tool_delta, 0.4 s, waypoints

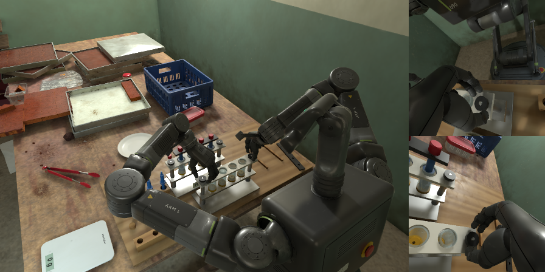R 195 712 783, 0 100 0, -14 0 99, 34, tips 15 22 124, 24 71 125, 6 71 125, -10 40 66, -22 39 59. L -2 712 657, 0 100 0, -92 0 38, 34, tips 15 -23 124, 24 -71 125, 6 -72 125, -10 -39 64, -21 -39 58. Base. Camera 886, 0 62 78, 100 -1 0

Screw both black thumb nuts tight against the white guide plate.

R500499506500500468489t500504500i500495500m500495500r500500499l500500500 L499500506500499468489t500491499i499505500m500506499r500499502l500499501 B500500500
